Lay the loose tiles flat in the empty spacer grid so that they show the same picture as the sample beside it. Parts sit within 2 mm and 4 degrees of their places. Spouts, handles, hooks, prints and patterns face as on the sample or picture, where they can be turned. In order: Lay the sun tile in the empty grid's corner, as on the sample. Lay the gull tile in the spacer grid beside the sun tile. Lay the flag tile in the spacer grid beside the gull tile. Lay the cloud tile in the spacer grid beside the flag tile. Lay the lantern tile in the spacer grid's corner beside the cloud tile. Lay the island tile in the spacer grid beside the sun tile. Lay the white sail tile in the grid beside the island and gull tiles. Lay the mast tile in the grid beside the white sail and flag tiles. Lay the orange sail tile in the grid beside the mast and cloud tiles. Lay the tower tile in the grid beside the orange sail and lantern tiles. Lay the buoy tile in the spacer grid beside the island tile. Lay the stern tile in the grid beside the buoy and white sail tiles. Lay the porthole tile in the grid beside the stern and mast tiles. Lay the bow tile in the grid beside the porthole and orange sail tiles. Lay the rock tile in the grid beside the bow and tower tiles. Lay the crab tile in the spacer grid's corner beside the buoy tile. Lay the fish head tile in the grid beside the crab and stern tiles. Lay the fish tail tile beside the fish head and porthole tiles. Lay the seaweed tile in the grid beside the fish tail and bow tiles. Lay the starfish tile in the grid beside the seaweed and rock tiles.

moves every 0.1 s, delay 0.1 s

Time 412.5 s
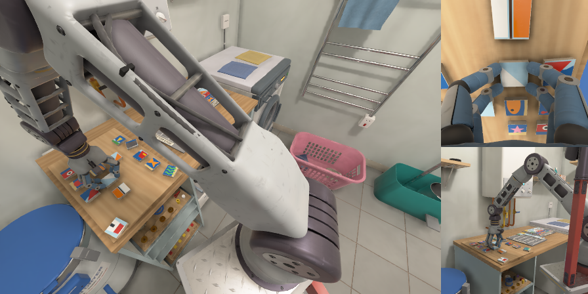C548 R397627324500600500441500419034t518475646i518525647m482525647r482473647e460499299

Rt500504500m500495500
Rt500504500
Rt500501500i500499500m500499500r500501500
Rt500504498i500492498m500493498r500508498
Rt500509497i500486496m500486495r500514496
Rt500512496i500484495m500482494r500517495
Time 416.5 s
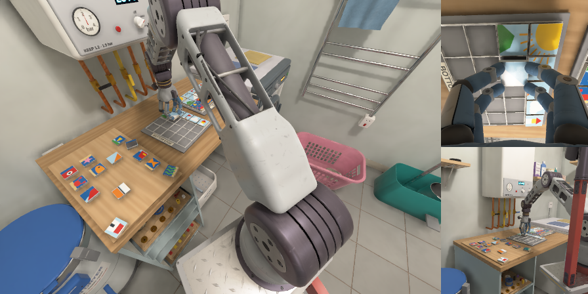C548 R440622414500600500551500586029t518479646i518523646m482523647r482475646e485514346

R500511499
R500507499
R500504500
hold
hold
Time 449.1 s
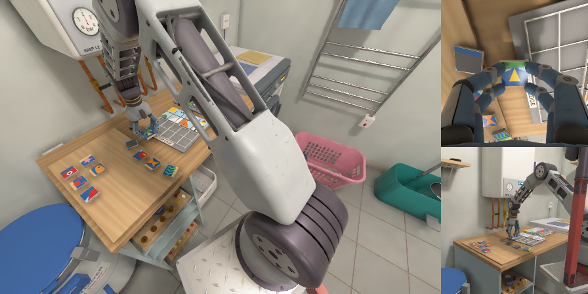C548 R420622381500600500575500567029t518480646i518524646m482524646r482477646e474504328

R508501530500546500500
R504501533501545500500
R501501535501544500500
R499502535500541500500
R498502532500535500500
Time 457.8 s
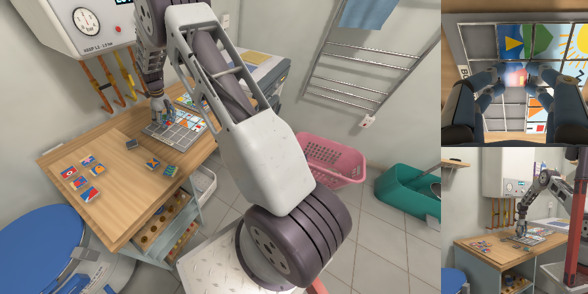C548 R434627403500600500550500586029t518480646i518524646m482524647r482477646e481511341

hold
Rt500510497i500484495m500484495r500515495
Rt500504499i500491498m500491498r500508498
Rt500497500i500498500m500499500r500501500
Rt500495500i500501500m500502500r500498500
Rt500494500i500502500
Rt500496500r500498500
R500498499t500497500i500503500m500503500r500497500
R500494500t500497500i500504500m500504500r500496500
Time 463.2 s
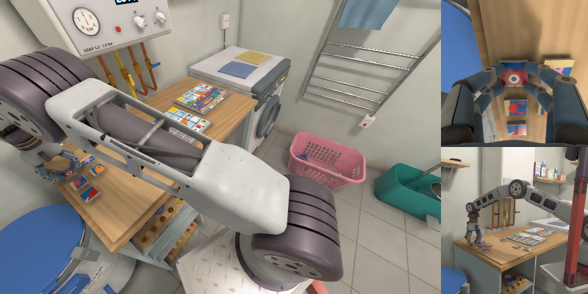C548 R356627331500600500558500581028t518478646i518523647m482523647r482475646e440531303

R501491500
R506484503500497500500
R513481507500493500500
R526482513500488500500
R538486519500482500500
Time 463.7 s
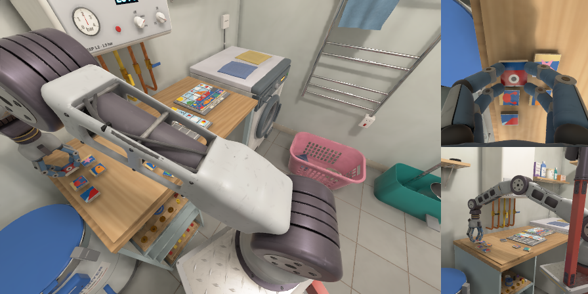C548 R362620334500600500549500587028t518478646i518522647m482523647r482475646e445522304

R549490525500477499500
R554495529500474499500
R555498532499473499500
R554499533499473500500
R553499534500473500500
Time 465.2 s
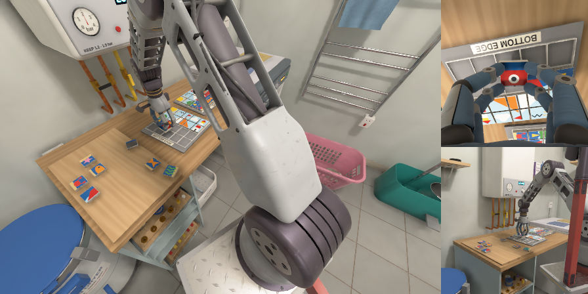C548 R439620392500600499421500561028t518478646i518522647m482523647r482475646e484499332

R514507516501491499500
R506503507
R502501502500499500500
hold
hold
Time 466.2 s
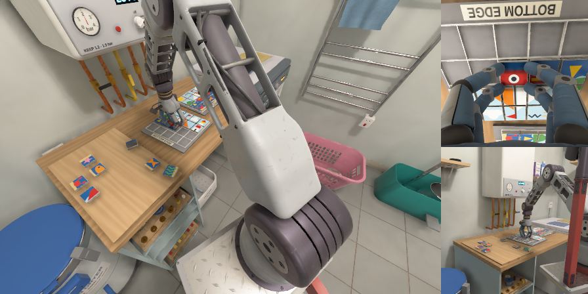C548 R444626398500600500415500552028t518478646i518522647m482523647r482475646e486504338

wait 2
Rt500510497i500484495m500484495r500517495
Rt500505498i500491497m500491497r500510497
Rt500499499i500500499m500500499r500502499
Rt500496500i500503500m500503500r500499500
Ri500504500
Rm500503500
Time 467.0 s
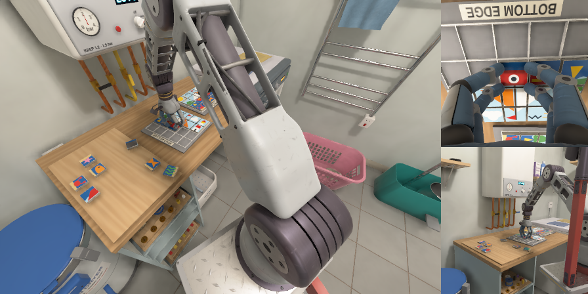C548 R444627398500600500415500552030t518477646i518523646m482523646r482475646e486504338

R500498500t500497500i500505500m500504500r500497500
R500494500t500496500i500506500m500504500r500496500
R498490497500502500500i500504500
R495486492500504500500
R489485483500509500500
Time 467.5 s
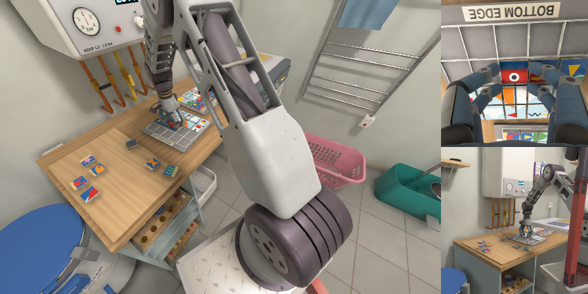C548 R444624397500600500416500554042t518471646i518529647m482528646r482471646e486502336

R482488472500515500500
R474492461500520500500
R470495453500523500500
R468497450500525500500
R468499449500526500500
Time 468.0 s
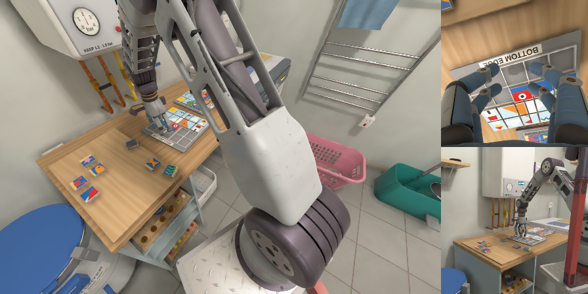C548 R431618377500600500439500579043t518471646i518529647m482529646r482471646e481495323

R467500450500526500500
R467500450500526501500
R467500450500526501500
R468499449499527501500
R468500449499527500500
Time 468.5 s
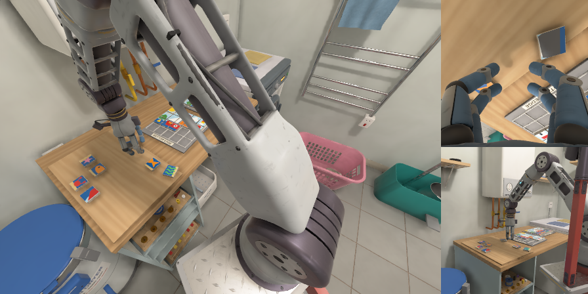C548 R414618350500600501483499599043t518471646i518529647m482529646r482471646e472493309

R468501449500526500500
R467503449500526501500
R467504450500526501500
R469506453500525500500
R473508457499522500500
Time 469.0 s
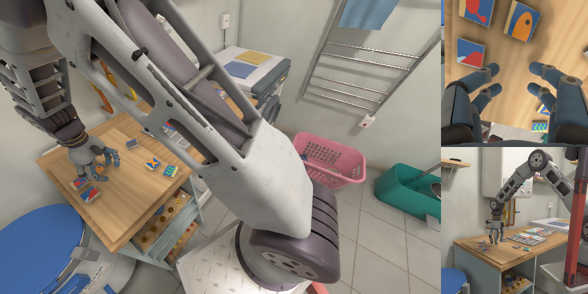C548 R396620322500600501532499595043t518471646i518529647m482529646r482471646e462496295

R479508467499517501500
R486506478500511501500
R493504488500506501500
hold
R500500500500501500500
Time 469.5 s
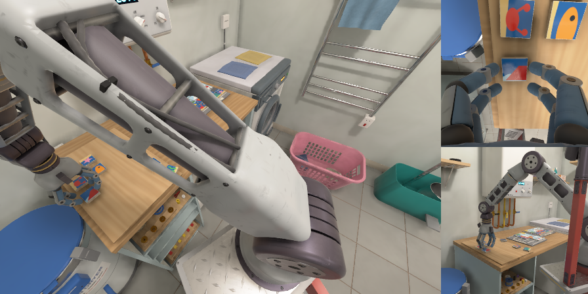C548 R388623308500600500553500585043t518471646i518529647m482529646r482471646e458499290

hold
hold
R500506501
R501511502500501500500t500501500i500498500m500499500r500502500
R501511502i500497500m500497500r500503500
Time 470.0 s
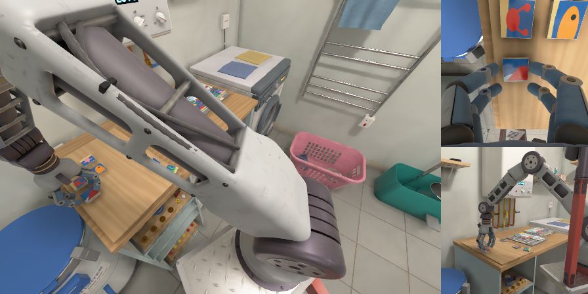C548 R388624309500600500554500584043t518471646i518529647m482529646r482471646e457500291

R500508501t500506499i500491498m500491498r500509498
R500505500t500502500i500499500m500499500r500501500
Rt500504499i500495499m500495499r500505499
Rt500500501i500500501m500502501r500500501
Rt500503501i500497501r500503501
Rt500503501i500502501r500504501
Rt500505500
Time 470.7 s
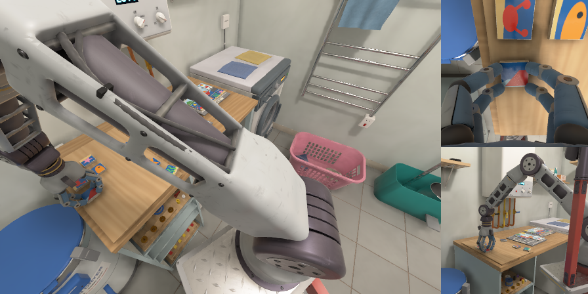C548 R388627309500600500555500584032t518476647i518524647m482525646r482476646e456501291

Rt500506500r500505500
Rt500502499i500496499m500497499r500503499
Rt500505498i500489497m500490497r500510497
Rt500509496i500482494m500483495r500517494
Rt500512496i500480494m500481495r500519494
hold
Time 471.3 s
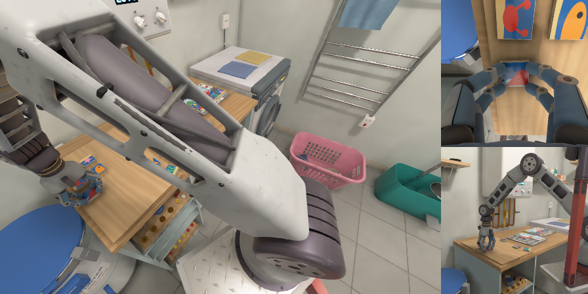C548 R388627309500600500555500584028t518480646i518524647m482524647r482477647e456501291

hold
R500497500m500482494
R501491501500499500500
R504484505500497500500
R509481511500494500500
R518483522500488500500
R526486531500482500500
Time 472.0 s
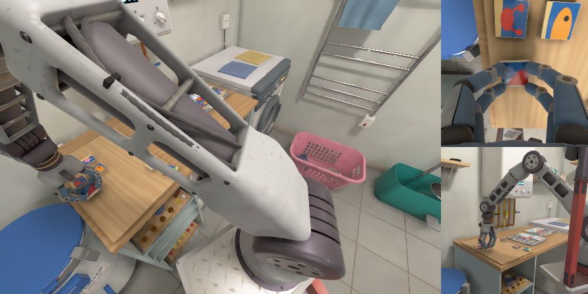C548 R391620313500600500548500588028t518480646i518524647m482524647r482477647e461496293

R532491540500478500500
R537495544500475499500
R539498547500474499500
R539499547500473500500
R538500547500473500500
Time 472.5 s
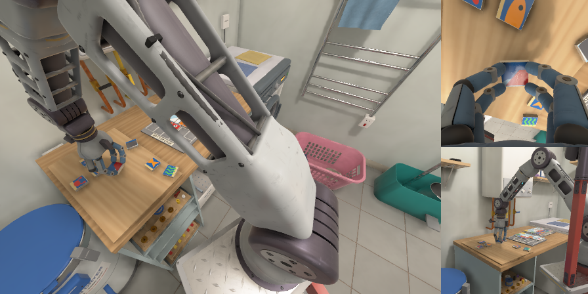C548 R410617336500600500506500600028t518480646i518524647m482524647r482477647e473490304

R538500546500473499500
R538500547500474499500
R539500547500474499500
R539501546500473499500
R539502546501473500500
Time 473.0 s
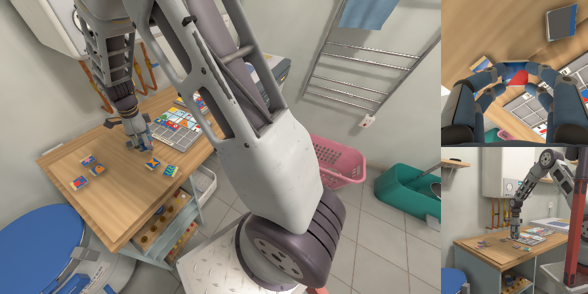C548 R429617359500600499462501593028t518480646i518524647m482524647r482477647e481490315

R539503546501473500500
R538505546500474499500
R534508542500476499500
R529510535500480500500
R520509525501485500500
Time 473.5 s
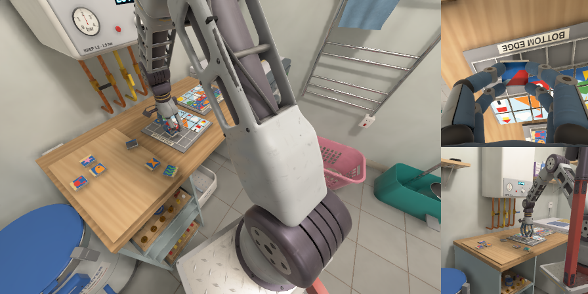C548 R449619384500600499423500564028t518480646i518524647m482524647r482477647e490493328

R512507515501491500500
R506503507500496500500
R502501502500499499500
hold
hold
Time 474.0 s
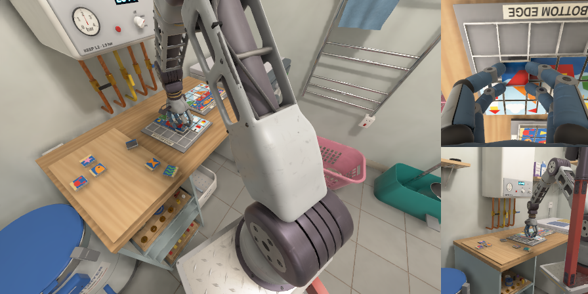C548 R455622391500600500414500551028t518480646i518524647m482524647r482477647e493496333

R500505500500501500500
R501510500500502500500
R501511500
R500508500
hold
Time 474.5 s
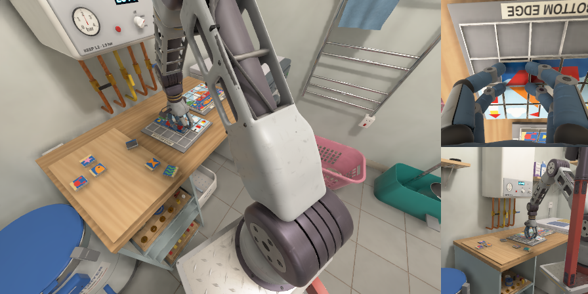C548 R456626391500600500415500553028t518480646i518524647m482524647r482477647e492498335

R500501499
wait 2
Rt500512496
Rt500508497i500485495m500486495r500514495
Rt500500499i500494498m500495498r500505498
Rt500495500i500501500m500501500r500498500
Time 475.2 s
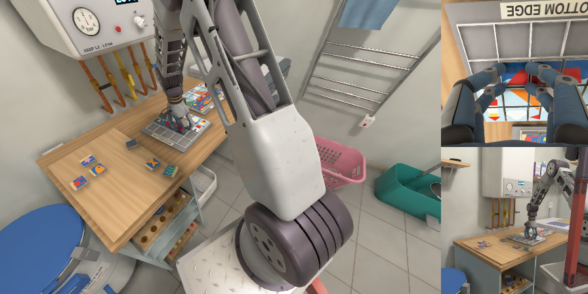C548 R455627391500600500415500553028t518480646i518524647m482524647r482477647e492498335

Rt500495500i500502500r500497500
Rt500495501m500502500
Ri500502500
R500496501t500496500i500505500m500504500r500496500
R499492500i500504500
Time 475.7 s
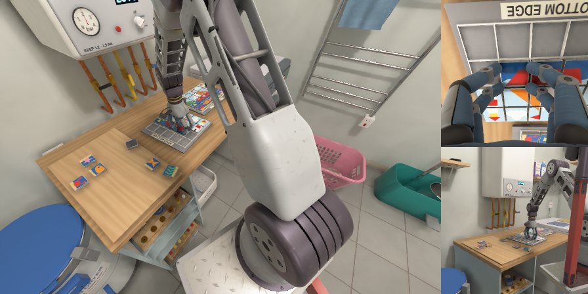C548 R456627391500600500415500553036t518474647i518526647m482526646r482474647e492498335

R496487498500505500500
R490485496500511500500
R481486493500520501500
R473490489500530501500
R466495485500538500500
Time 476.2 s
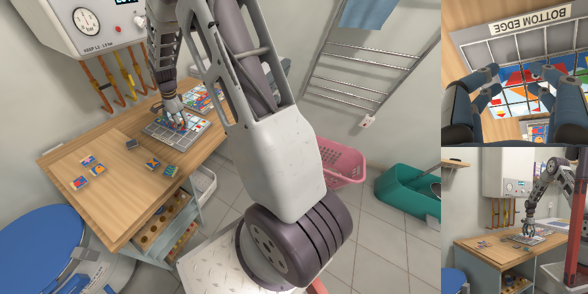C548 R448619388500600500434500575042t518471647i518529647m482529647r482471647e490495330

R461499483500542500500
R459503483500544500500
R460504483501545500500
R460505483501546500500
R459505483500546501500
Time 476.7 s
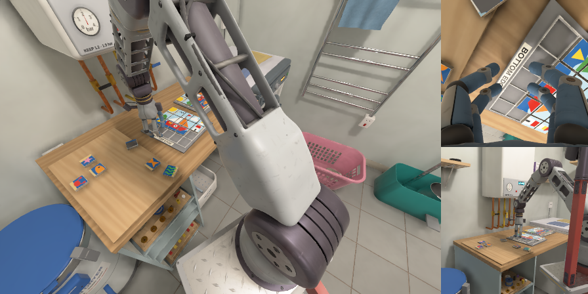C548 R426620378501600500511500599042t518471647i518529647m482529647r482471647e478499326

R459505483500545501500
R461504483500544501500
R464503485501541501500
R469502487500535501500
R478502490500525500500
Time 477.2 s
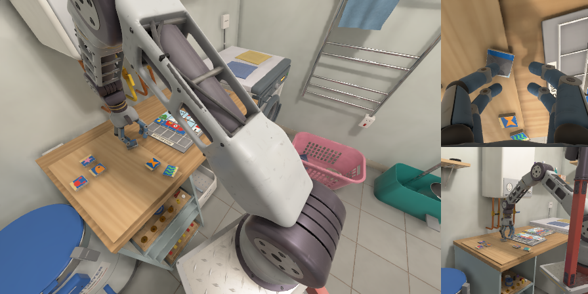C548 R407622370500600500573500568042t518471647i518529647m482529647r482471647e469505323

R487502495500515500500
R494501498500507500500
R499500500
hold
hold
R500506500
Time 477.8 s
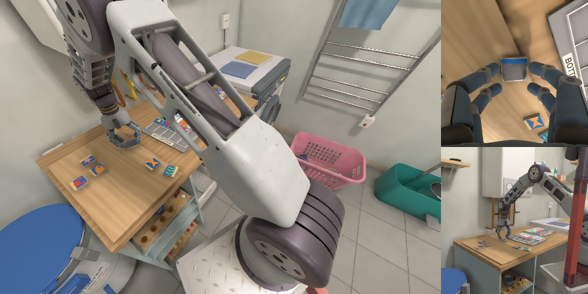C548 R402623368500600500586500552042t518471647i518529647m482529647r482471647e465508322

R500511500t500502500i500498500m500498500r500502500
R500512500500499500500t500503499i500495499m500496499r500505499
R500507500t500507499i500490498m500490498r500510498
R500504500t500501500i500498500m500499500r500502500
Ri500502501m500502501r500498501
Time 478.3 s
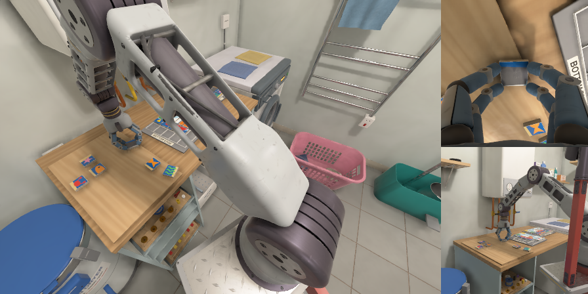C548 R402627368500600500585500553032t518475646i518524646m482524646r482476646e464510323

Rt500500501i500502501m500502501r500498501
Rt500504500
Rr500499500
Rt500505500
Rt500504500
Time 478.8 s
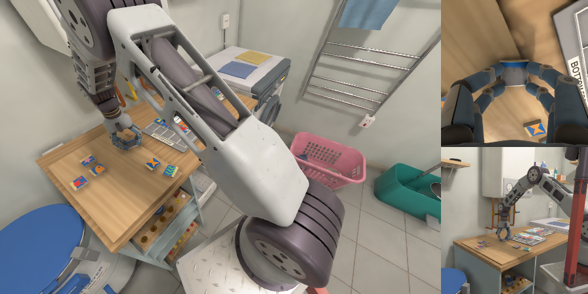C548 R402627368500600500585500553031t518479646i518526647m482526647r482475646e464510323

Rt500501500i500498499m500498499r500501500
Rt500504499i500491498m500491498r500508499
Rt500508497i500484496m500485496r500515496
R500501500t500511496i500482495m500483495r500517495
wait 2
R500496500
R501490500
R505484499500496500500
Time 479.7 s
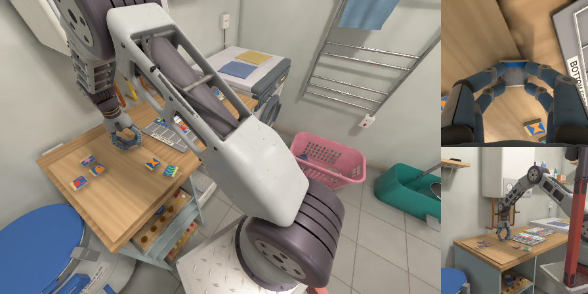C548 R402626368500600500585500553028t518479646i518524647m482524646r482476646e464509322

R512481499500489500500
R524483499500479500500
R535487499500470500500
R544491500499462500500
R549494503499457500500
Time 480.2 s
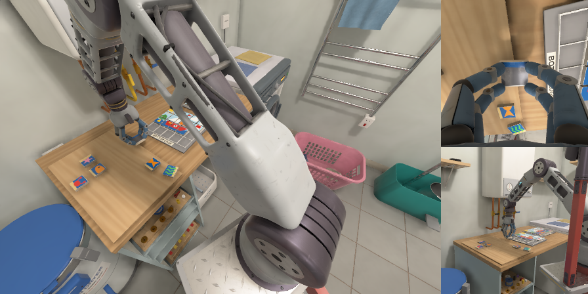C548 R415618368500600500560500580028t518479646i518524647m482524646r482476646e472500320

R550497506500455499500
R549499508500455499500
R549501512500455499500
R548502515500455500500
R547504518499454499500
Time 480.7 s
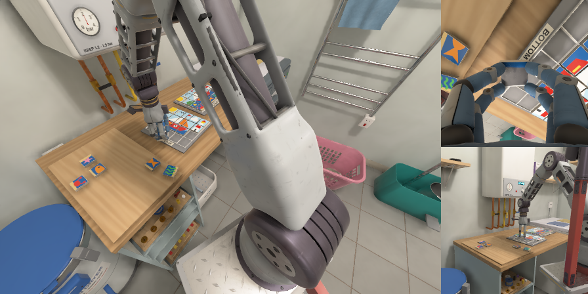C548 R444617373500600500472500596028t518479646i518524647m482524646r482476646e489489322

R545505520499455499500
R541508521500459499500
R535509520500465500500
R524509515500475500500
R514507509500485499500
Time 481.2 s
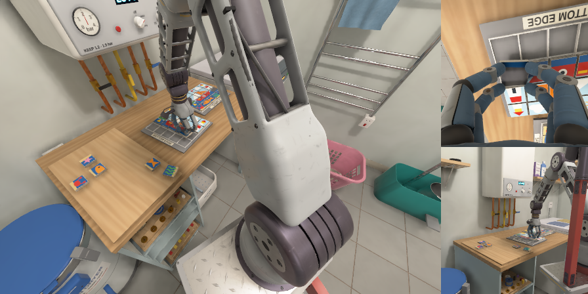C548 R464621384499600500418500557028t518479646i518524647m482524646r482476646e498490329

R506504504500493499500
hold
hold
hold
R500505500
R500510500500501500500
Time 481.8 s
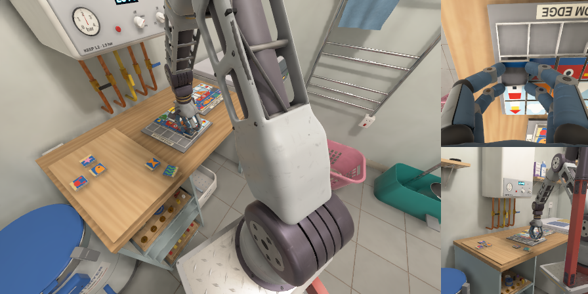C548 R466622385500600500414500552028t518479646i518524647m482524646r482476646e498491330

R500511500
R500508500
hold
hold
hold
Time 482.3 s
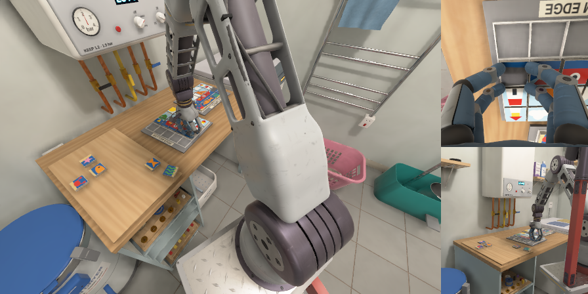C548 R466627385500600500415500552028t518479646i518524647m482524646r482476646e497493332

R500501500i500483494
Rt500507497i500487496m500488496r500513496
Rt500500499i500495499m500496499r500504499
Rt500496500i500501500m500501500r500499500
Rt500495500i500502500m500502500r500498500
Rt500495501i500503500
R500499500i500503500m500502500r500498500
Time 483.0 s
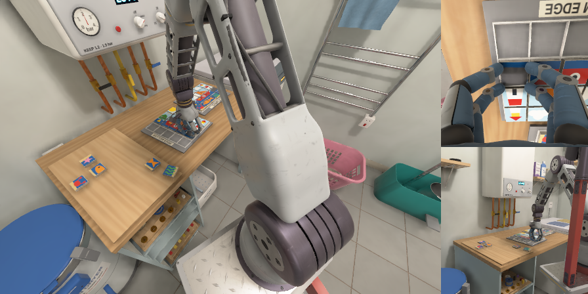C548 R466627385500600500415500552034t518475646i518524646m482525646r482475646e497493332

R500496500t500496500i500506500m500505500r500496500
R499492499t500497500m500504500
R494488496500497500500i500503500
R487485492500494500500
R475486484500489500500
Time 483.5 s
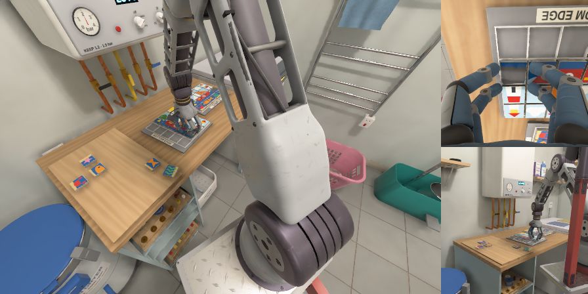C548 R463622383500600500412500548042t518471647i518530646m482529646r482471647e497490329

R463490476500483500500
R453493469500479500500
R448496465500476500500
R445498463500475500500
R445499464500475500500
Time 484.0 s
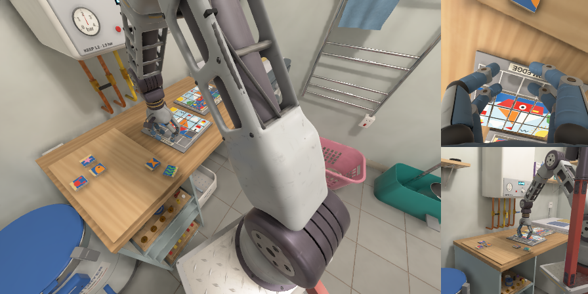C548 R438618366501600500401501511042t518471647i518530646m482529646r482471647e485489319

R445500464499475501500
R445501464499476501500
R445501464500476500500
R445500463500475500500
R445501463499475500500
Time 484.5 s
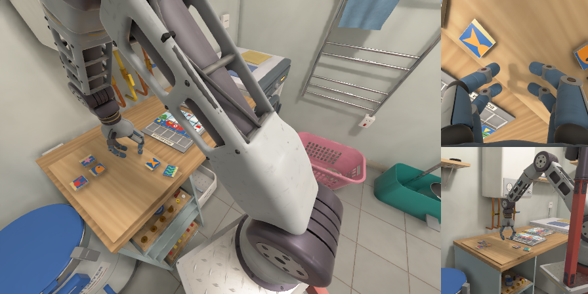C548 R408618346501600500407501464042t518471647i518530646m482529646r482471647e470495309

R445501464499475501500
R446503464500475501500
R447505464500476501500
R451507468500478500500
R458508473500481500500
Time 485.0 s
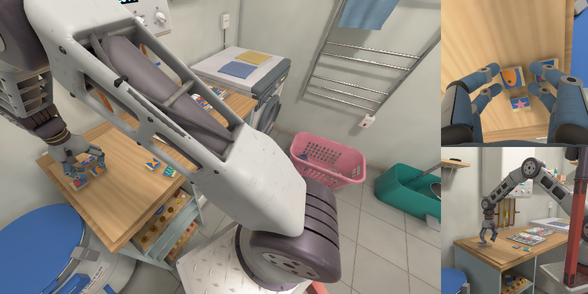C548 R380620327501600500432501426042t518471647i518530646m482529646r482471647e454507299

R471507481500487501500
R483506488500492501500
R492503495
hold
hold
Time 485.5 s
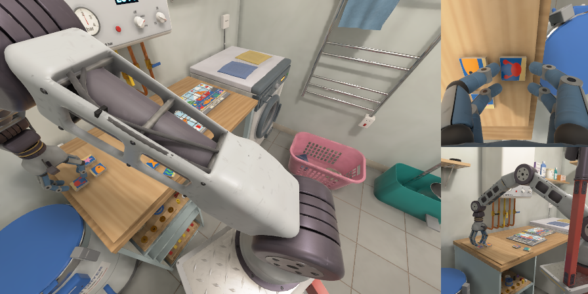C548 R370623320500600501443500418042t518471647i518530646m482529646r482471647e448512296

hold
R501506500500501500500
R502511500500502500500t500502500i500499500m500499500r500502500
R502512500i500497500m500497500r500503500
R501508500t500506498i500491498m500491498r500509498
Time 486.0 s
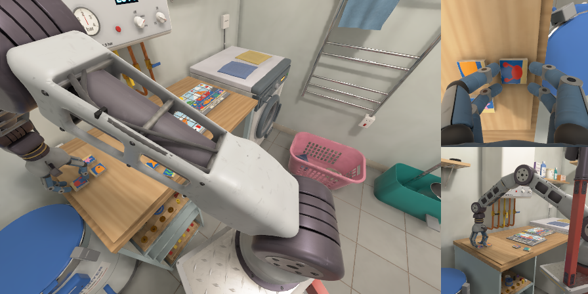C548 R371626321500600500442500419040t518473647i518529646m482528646r482472647e447514297

R500504500t500501500i500498500m500499500r500501500
Rt500499500
Rt500499501i500501501m500501501r500498501
R500501500t500504501i500497501m500496501r500499501
hold
Rt500505500i500495500m500495500
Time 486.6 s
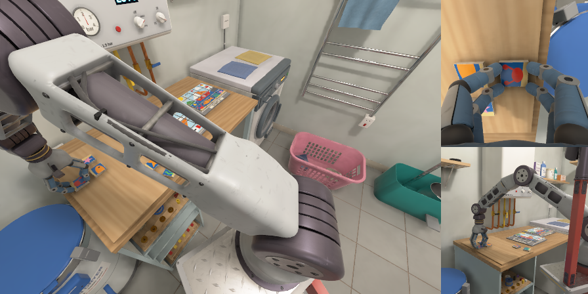C548 R371627320500600501442500419033t518476647i518525647m482525647r482475647e447514297

Rt500506500i500494500m500494500
Ri500494500
Rt500505498i500493498m500493498r500507498
Rt500509496i500488495m500488495r500513496
Rt500513495i500483493m500482493r500518494
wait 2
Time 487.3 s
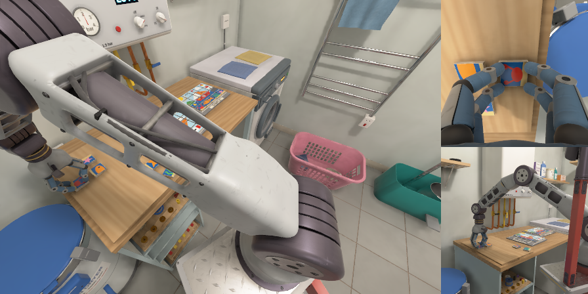C548 R371627320500600500442500419028t518478647i518522647m482522647r482475647e447514297

R500497500
R501492501
R506486504
R513483509
R525484517
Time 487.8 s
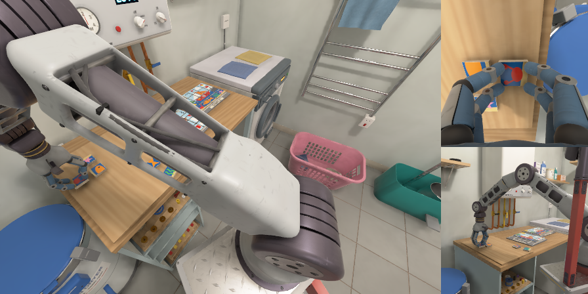C548 R373623322500600500442500419028t518478647i518522647m482522647r482475647e449512297

R535488525499499500500
R542493534
R544498540500498499500
R542501544
R538503546500498500500
